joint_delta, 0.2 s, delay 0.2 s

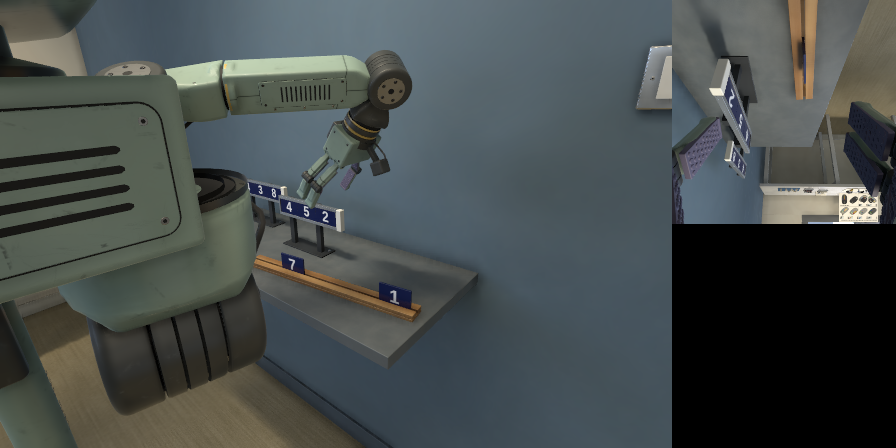R joints -82 114 79 113 92 113 54, 603 287 207, -8 57 -82, -99 -14 0, 100. Torso joints 618. Base. Camera 169 -273 403, 59 73 -35, 77 -64 -4

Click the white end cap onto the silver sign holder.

done
